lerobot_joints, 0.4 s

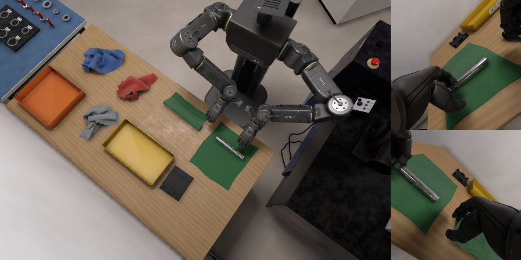R joints 113 7 -121 114 -117 72 -59, 463 31 888, 3 -1 -100, 99 -10 3, 28, tips 13 19 104, 18 60 105, 3 60 105, -10 60 102, -23 62 92. L joints 111 60 -125 129 48 -57 79, 481 202 887, 3 -1 -100, -99 10 -3, 28, tips 13 -19 104, 18 -59 105, 3 -60 105, -10 -60 102, -24 -62 92. Torso joints 649. Base. Camera 874 176 2095, -24 -16 -96, -55 84 0
{"right_j1.pos": 113.4, "right_j2.pos": 6.5, "right_j3.pos": -120.6, "right_j4.pos": 113.5, "right_j5.pos": -116.8, "right_j6.pos": 71.6, "right_j7.pos": -59.5, "right_grip.pos": 35, "right_thumb_x.pos": 12.8, "right_thumb_y.pos": 19.0, "right_thumb_z.pos": 104.3, "right_index_x.pos": 17.6, "right_index_y.pos": 59.6, "right_index_z.pos": 105.1, "right_middle_x.pos": 3.0, "right_middle_y.pos": 60.0, "right_middle_z.pos": 105.1, "right_ring_x.pos": -10.4, "right_ring_y.pos": 59.6, "right_ring_z.pos": 101.9, "right_little_x.pos": -23.4, "right_little_y.pos": 61.7, "right_little_z.pos": 91.9, "left_j1.pos": 111.3, "left_j2.pos": 59.9, "left_j3.pos": -124.6, "left_j4.pos": 128.8, "left_j5.pos": 47.6, "left_j6.pos": -56.7, "left_j7.pos": 79.1, "left_grip.pos": 35, "left_thumb_x.pos": 12.6, "left_thumb_y.pos": -19.2, "left_thumb_z.pos": 104.4, "left_index_x.pos": 17.5, "left_index_y.pos": -59.5, "left_index_z.pos": 105.2, "left_middle_x.pos": 3.2, "left_middle_y.pos": -59.8, "left_middle_z.pos": 105.1, "left_ring_x.pos": -10.2, "left_ring_y.pos": -60.3, "left_ring_z.pos": 102.5, "left_little_x.pos": -23.6, "left_little_y.pos": -61.6, "left_little_z.pos": 91.6, "t1.pos": 648.9, "forward.pos": 0.0, "left.pos": 0.0, "turn_left.pos": 0.0}

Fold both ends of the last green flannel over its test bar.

{"right_j1.pos": 105.5, "right_j2.pos": -2.0, "right_j3.pos": -118.3, "right_j4.pos": 101.6, "right_j5.pos": -117.8, "right_j6.pos": 72.8, "right_j7.pos": -61.6, "right_grip.pos": 35, "right_thumb_x.pos": 12.9, "right_thumb_y.pos": 18.9, "right_thumb_z.pos": 104.2, "right_index_x.pos": 17.6, "right_index_y.pos": 58.9, "right_index_z.pos": 104.5, "right_middle_x.pos": 2.9, "right_middle_y.pos": 59.5, "right_middle_z.pos": 105.7, "right_ring_x.pos": -10.4, "right_ring_y.pos": 59.7, "right_ring_z.pos": 101.8, "right_little_x.pos": -23.3, "right_little_y.pos": 62.2, "right_little_z.pos": 91.9, "left_j1.pos": 105.6, "left_j2.pos": 68.0, "left_j3.pos": -123.8, "left_j4.pos": 124.0, "left_j5.pos": 46.1, "left_j6.pos": -50.9, "left_j7.pos": 68.8, "left_grip.pos": 35, "left_thumb_x.pos": 13.1, "left_thumb_y.pos": -20.0, "left_thumb_z.pos": 104.2, "left_index_x.pos": 17.5, "left_index_y.pos": -59.1, "left_index_z.pos": 104.7, "left_middle_x.pos": 3.9, "left_middle_y.pos": -59.7, "left_middle_z.pos": 105.4, "left_ring_x.pos": -10.2, "left_ring_y.pos": -60.3, "left_ring_z.pos": 102.4, "left_little_x.pos": -23.6, "left_little_y.pos": -61.8, "left_little_z.pos": 91.6, "t1.pos": 649.2, "forward.pos": 0.1, "left.pos": -0.1, "turn_left.pos": 0.0}
